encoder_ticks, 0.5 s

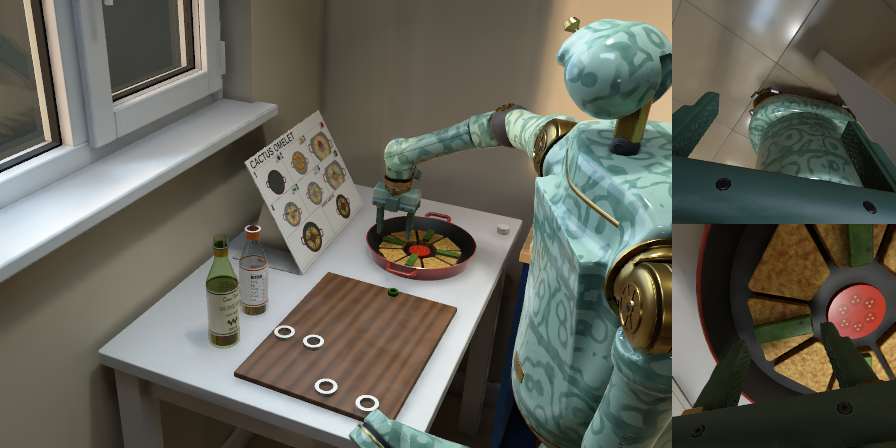R joints 15 81 -35 64 113 -73 -72, 319 -680 812, 0 -2 -100, -94 35 -1, 64. L joints 7 -2 -12 98 40 -122 53, 377 165 710, 0 0 -100, 0 -100 0, 110. Torso joints 336. Base. Camera 442 931 1662, 1 -89 -46, -100 -4 4
2223,2967,1650,2773,3329,1219,1226,64,2130,2021,1915,3159,2500,661,2655,110,336,0,0,2048

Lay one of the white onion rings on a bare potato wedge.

2289,2966,1651,2973,3252,1123,1487,56,2130,2021,1915,3159,2500,660,2655,110,336,0,0,2048
